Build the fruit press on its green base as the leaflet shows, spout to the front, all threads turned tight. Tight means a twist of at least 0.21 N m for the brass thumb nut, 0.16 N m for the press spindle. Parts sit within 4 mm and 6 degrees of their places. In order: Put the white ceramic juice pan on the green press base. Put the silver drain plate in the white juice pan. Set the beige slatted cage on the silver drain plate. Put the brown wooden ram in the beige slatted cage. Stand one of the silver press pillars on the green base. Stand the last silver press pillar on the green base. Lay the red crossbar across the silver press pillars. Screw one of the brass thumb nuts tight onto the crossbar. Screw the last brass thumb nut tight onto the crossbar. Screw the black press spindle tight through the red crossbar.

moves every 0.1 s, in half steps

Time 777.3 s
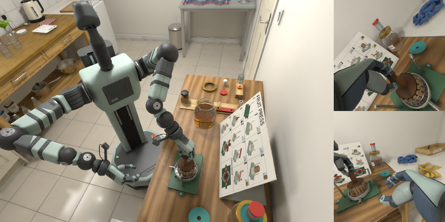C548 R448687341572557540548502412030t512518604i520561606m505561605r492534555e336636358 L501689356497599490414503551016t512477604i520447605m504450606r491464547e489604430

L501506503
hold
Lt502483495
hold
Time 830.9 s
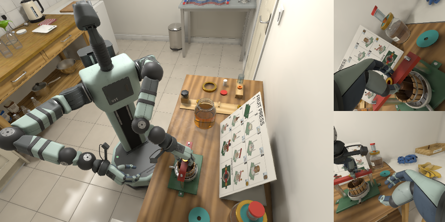C548 R448687341572557540548502412030t512518604i520561606m505561605r492534555e336637358 L500692352507599507405504530026t513481604i520441605m506442606r492469549e473616416

L507448511t500504500i500495500m500495500
L514432520t500507500i500492500m500492499r500499503
L532432541499502502500t500510501i500489500m500490499r500499504
L550440562t500511500i500488500m500489499r500499504e539438558
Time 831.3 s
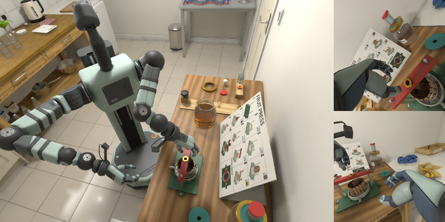C548 R448687341572557540548502412030t512518604i520561606m505561605r492534555e336636358 L505678358507600507405504531043t513488604i520432605m506433606r492468552e475607422

L564448573497502501500i500492500r500499504e542440568
L565456575t500504500i500497500r500499503e548452570
L566464578499500502500r500499502
L568474579499500502500
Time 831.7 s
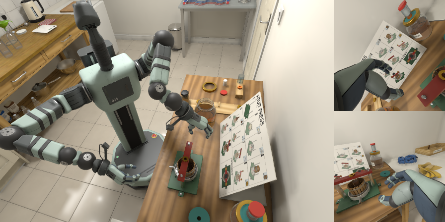C548 R448687341572557540548501412030t512518604i520561606m505561605r492534555e336636358 L519669374506600506405504531054t513494604i520427605m506427605r492467555e486595438

L571484582499502502500
L571490582
L571494582499500502500
L570498584497500501500e559508580
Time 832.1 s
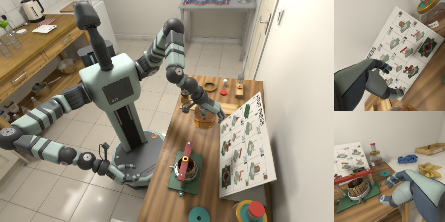C548 R448687341572557540548502412030t512518604i520561606m505561605r492534555e336636358 L535667391504600505405503532054t513494604i520427605m506427605r492467555e497591455

L570500584497502501500e556516583
L573500583e544516581
L571500582499502502500e537518576
L569500581e533522577
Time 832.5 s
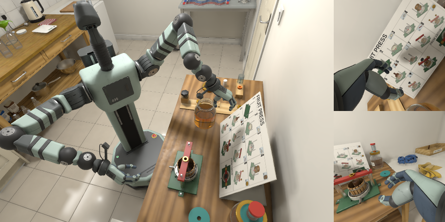C548 R448687341572557540548501412030t512518604i520561606m505561605r492534555e336637358 L551668409503600503406502534054t513494604i520427605m506427605r492466555e508595474

L568502583
L569504581499500502500
L568516579497502501500
L567530576
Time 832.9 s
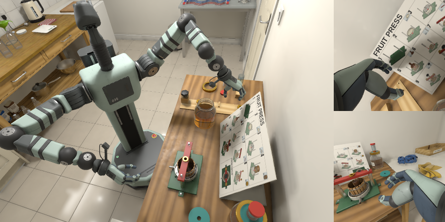C548 R448687341572557540548502412030t512518604i520561606m505561605r492534555e336637358 L564669424502600502406501534054t513494604i520427605m506427605r492466555e514602491

L562546570
L555560566499500502500
L548572557499502502500e531572545
L545578552497502501500e539608552
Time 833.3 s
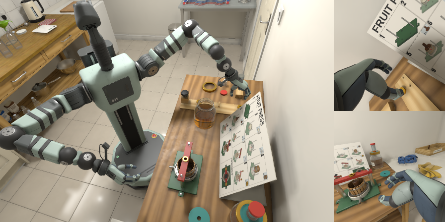C548 R448687341572557540548502412030t512518604i520561606m505561605r492534555e336637358 L578684439501600502406500535054t513494604i520427605m506427605r492466555e519614502

L540584548e536628549
L537586547e523622538
L532584541500502500500e512608525
L526574535e504590518
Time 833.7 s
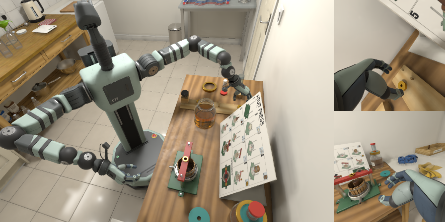C548 R448687342572557540548502412030t512518604i520561606m505561605r492534555e336637358 L586701448500600501407500536054t513494604i520427605m506427605r492466555e525641511

L516558527500500500500e498558512
L509542516e498528506
L503526510500500500500e499508502
L499516504
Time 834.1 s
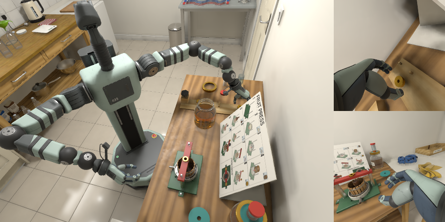C548 R448687341572557540548502412030t512518604i520561606m505561605r492534555e336637358 L589712452500600501407499536054t513494604i520427605m506427605r492466555e525650513

L497510501
L497506503
L496502501
L497500501
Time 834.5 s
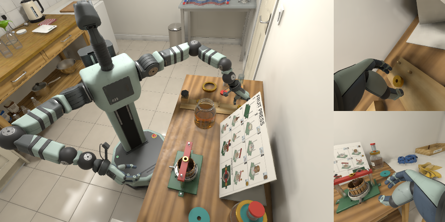C548 R448687341572557540548501412030t512518604i520561606m505561605r492534555e336637358 L589714452500600501407499536054t513494604i520427605m506427605r492466555e525649513

L497500503
hold
hold
hold
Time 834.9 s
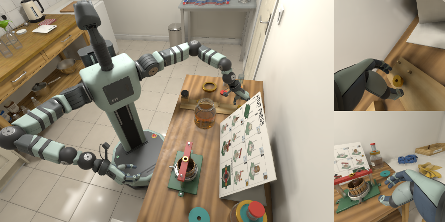C548 R448687341572557540548502412030t512518604i520561606m505561605r492534555e336637358 L589714452500600501407499536054t513494604i520427605m506427605r492466555e525649513

hold
L494496500
L492496499
hold
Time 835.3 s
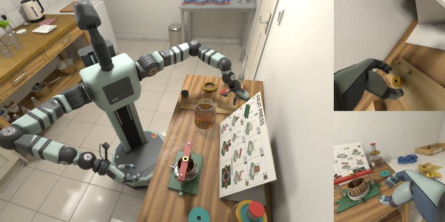C548 R448687341572557540548502412030t512518604i520561606m505561605r492534555e336637358 L589714451500600501407500536054t513494604i520427605m506427605r492466555e525649513

hold
hold
L496502505t500496500i500503500m499503500
L497508508498498499500t500494500i500505500m499505500
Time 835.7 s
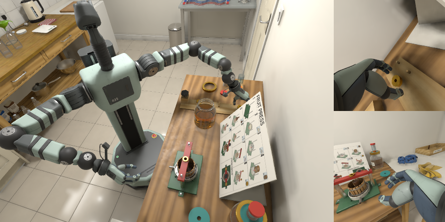C548 R448687341572557540548502412030t512518604i520561606m505561605r492534555e336637358 L589714452500600500407500536051t513492604i520428605m505428605r492466555e525650513

L498512506i500505500m500505500
L497514503t500495500i500505500m500505500
L497512503t500496500i500505500m500505500
L497510503t500496500i500505500m500505500
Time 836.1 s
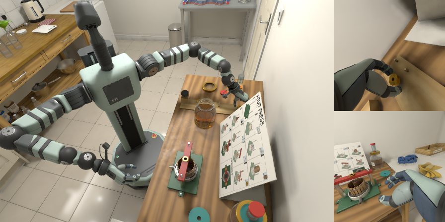C548 R448687341572557540548502412030t512518604i520561606m505561605r492534555e336637358 L589718452500600500406500535039t513487604i520435605m505434605r492466555e525651513

L497504503t500496500i500505500m500505500
Lt500496500i500505500m500505500
Lt500496500i500505500m500505500
Lt500496500i500505500m500505500
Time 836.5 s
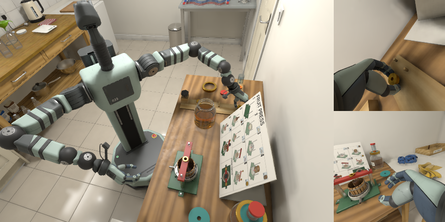C548 R448687341572557540548502412030t512518604i520561606m505561605r492534555e336637358 L589718452500600500406500535029t513482604i520441605m505440605r492466555e525651513

Lt500496500i500505500m500505500
Lt500496500i500505500m500505500
Lt500501500i500501500m500503500
Lt500495499i500502499m500502499
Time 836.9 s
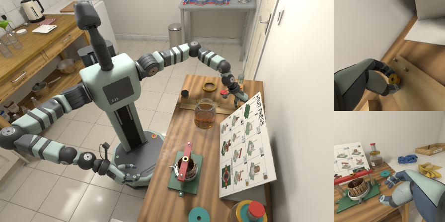C548 R448687341572557540548502412030t512518604i520561606m505561605r492534555e336637358 L589718452500600500406500535025t513482605i520444606m505444606r492466555e525651513

L495496502t501489497i499504498m500503498r500500498
L495486502t501484496i499506498m500505497
L494468500r500500497
L486444491500502500500i499507499m500506498
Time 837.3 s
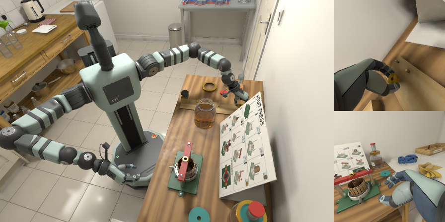C548 R448687341572557540548502412030t512518604i520561606m505561605r492534555e336637358 L588714452500600500406500535022t513479604i520444605m505444605r492466553e524653514

L479422480500504500500t501487497r500500498
L470410471500504500500r500500498e506450487
L463406462500506500500r500500498e509452480
L459406458502506501500
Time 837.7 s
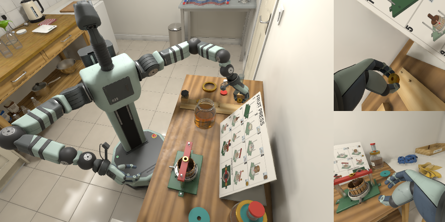C548 R448687341572557540548501412030t512518604i520561606m505561605r492534555e336637358 L582695444500600500408500539022t513479604i520444606m505444605r492466550e525645511

L462406457500506500500r500500498
L461406455500506500500
L456410451500506500500
L450418442500506500500r500499498
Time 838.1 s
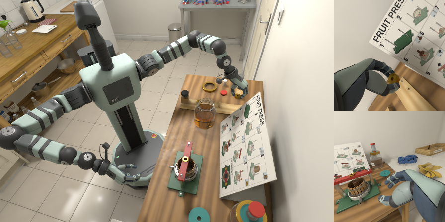C548 R448687341572557540548502412030t512518604i520561606m505561605r492534555e336637358 L573675433500600500410500543022t513479604i520444606m505444605r492466549e526631505

L447428439500506500500
L443440433500508500500
L439454426500508500500
L434470422500506500500r500499500e479436440
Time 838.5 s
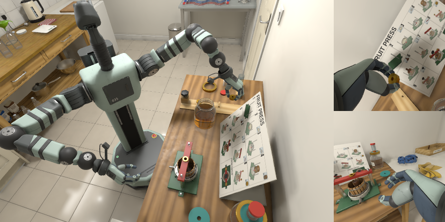C548 R448687341572557540547502412030t512518604i520561606m505561605r492534555e336637358 L561664417500600500412500548022t513479604i520444606m505444605r492465547e523616494

L431484419500506500500e476442435
L431492419498506499500e478454431
L432496417497506501500e470456428
L433498419500506500500e467460423
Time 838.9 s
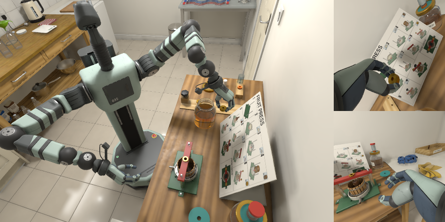C548 R448687341572557540547502412030t512518604i520561606m505561605r492534555e336637358 L547663401500600500414500551022t513479604i520444606m505444605r492465547e517605479

L433496419500506500500
L431496419500506500500
L431498419498506499500
L431500419498506499500
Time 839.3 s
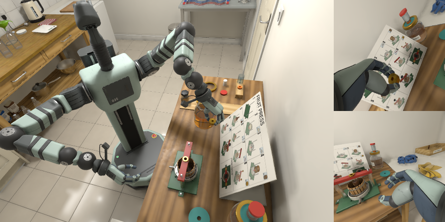C548 R448687341572557540547502412030t512518604i520561606m505561605r492534555e336637358 L532663383500600500417500555022t513479604i520444606m505444605r492465547e510599462

L433500419500506500500
L433502419499506502500
L433506419497506501500
L435514420498508499500
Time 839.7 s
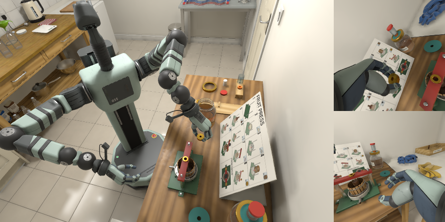C548 R448687341572557540547502412030t512518604i520561606m505561605r492534555e336637358 L515665362500600500420500559022t513479604i520444606m505444605r492465547e499599445

L436522423
L437532425500506500500
L439538426500508500500
L445542432498506499500
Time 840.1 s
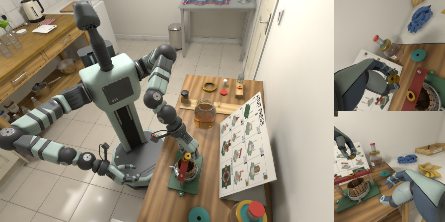C548 R448687341572557540547502412030t512518604i520561606m505561605r492534555e336637358 L502672345500600501423499563022t513479604i520444606m505444605r492465547e487605428

L452542443498504499500
L467538461
L480532478500502500500
L491524490
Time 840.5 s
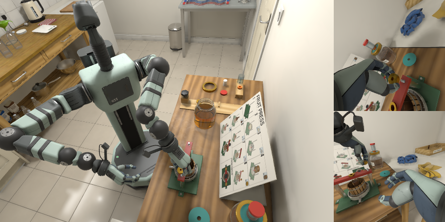C548 R448687341572557540547502412030t512518604i520561606m505561605r492534555e336636358 L495681337500600501424499565022t513479604i520444606m505444605r492465547e479613419

L498516499e503520491
L501510503
L501508504
L499504504
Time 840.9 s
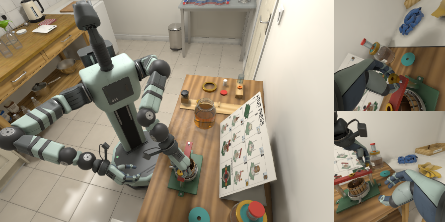C548 R448687341572557540548502412030t512518604i520561606m505561605r492534555e336636358 L495683336500600500424500565022t513479604i520444606m505444605r492465547e480615418

hold
hold
hold
hold
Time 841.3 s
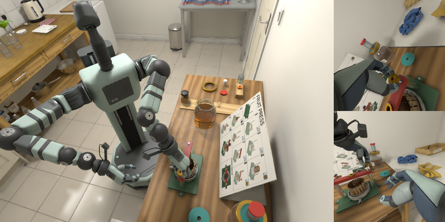C548 R448687341572557540548502412030t512518604i520561606m505561605r492534555e336636358 L494683336500600500424500565022t513479604i520444606m505444605r492465547e480616418

hold
L504500506
L506500506i499508498r500499499
hold
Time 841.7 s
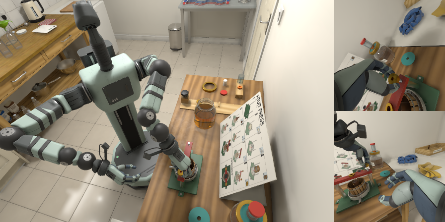C548 R448687341572557540548502412030t512518604i520561606m505561605r492534555e336636358 L495684337500600500424500565022t513479604i520444606m505444605r492464547e481615418

hold
hold
hold
L501498503496500501500
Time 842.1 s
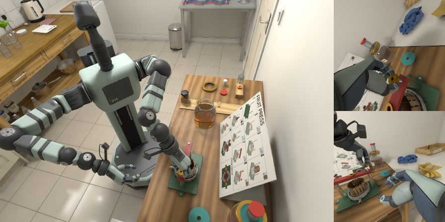C548 R448687341572557540548502412030t512518604i520561606m505561605r492534555e336636358 L495684337500600500424500565022t513479604i520444606m505444605r492464546e481615418

L501500503493500502500
L503500503493500502500
L501500503
L501502504497500501500
